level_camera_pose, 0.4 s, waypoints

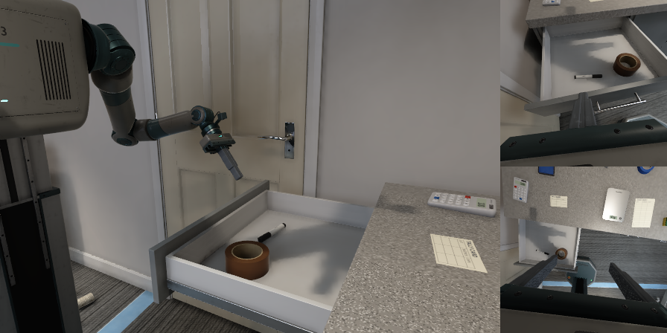R 50 -203 475, 0 100 0, -48 0 -88, 128. L -44 302 1043, 51 75 -42, -56 -8 -83, 0. Camera 465, 0 25 97, 100 1 0
R512449369500600500452500412128 L489575511551575458444492417000

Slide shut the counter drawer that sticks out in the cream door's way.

L481599519562571466453500412000
